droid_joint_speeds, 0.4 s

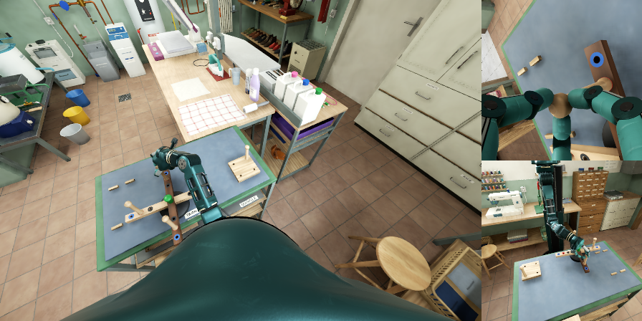R joints -25 19 95 47 -50 152, 516 351 173, 16 62 -76, -57 -57 -59, 17, tips 0 -18 152, 14 8 152, -15 8 151. Torso joints 759. Base. Camera 100 -5 793, 57 -3 -82, -5 -100 0

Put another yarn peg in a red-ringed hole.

[0.01, -0.03, 0.06, 0.03, 0.02, -0.01, 0.98, 0.000, 0.000, 0.000, 0.000, 0.000, 0.000, 0.000, 0.000, 0.000, 0.000, 0.000, 0.000, 0.000]
